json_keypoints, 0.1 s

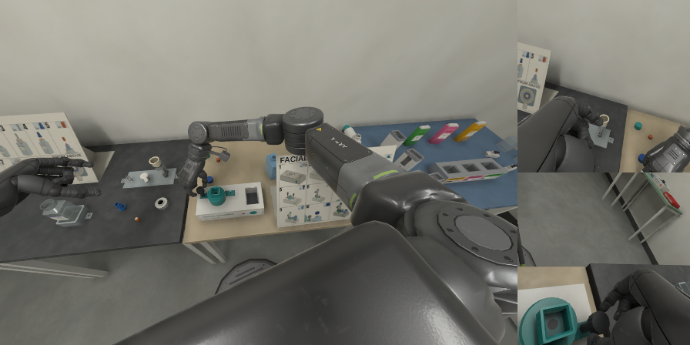R 443 50 127, 0 0 -100, -52 86 0, 18, tips 15 24 124, 15 70 126, 7 44 74, -10 40 66, -21 39 60. L 405 238 369, 18 -69 -70, -97 -25 0, 54, tips 16 0 125, 15 -93 126, 6 -44 74, -10 -40 66, -22 -39 59. Base. Head -23 54. Camera 60 -27 690, 53 -23 -81, -39 -92 0
{"right": {"points": [442.4, 50.4, 247.1, 452.6, 33.6, 127.2, 432.7, 66.3, 127.1], "thumb": [15.0, 23.6, 124.2], "index": [14.7, 70.1, 125.5], "middle": [6.7, 43.8, 73.6], "ring": [-9.9, 40.1, 65.9], "little": [-21.0, 39.5, 59.7]}, "left": {"points": [383.5, 320.9, 453.3, 369.1, 228.9, 369.0, 440.5, 247.6, 368.8], "thumb": [15.5, 0.3, 124.6], "index": [15.2, -93.4, 125.6], "middle": [6.2, -43.7, 73.8], "ring": [-10.2, -40.1, 66.0], "little": [-21.8, -39.3, 59.1]}, "base": [0.0, 0.0, 0.000], "head": [-0.400, 0.948]}

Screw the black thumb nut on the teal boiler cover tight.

{"right": {"points": [442.4, 50.0, 246.9, 459.2, 39.6, 127.0, 426.6, 59.6, 126.8], "thumb": [15.1, 23.3, 124.2], "index": [14.6, 69.8, 125.5], "middle": [6.6, 43.9, 73.9], "ring": [-10.0, 40.1, 65.5], "little": [-21.5, 39.4, 59.1]}, "left": {"points": [383.6, 321.3, 453.1, 368.9, 229.3, 368.9, 440.8, 248.0, 368.7], "thumb": [15.5, 0.5, 124.6], "index": [15.2, -93.2, 125.6], "middle": [6.2, -43.7, 74.0], "ring": [-10.2, -40.1, 65.5], "little": [-21.6, -39.3, 59.1]}, "base": [0.1, -0.2, 0.000], "head": [-0.400, 0.947]}
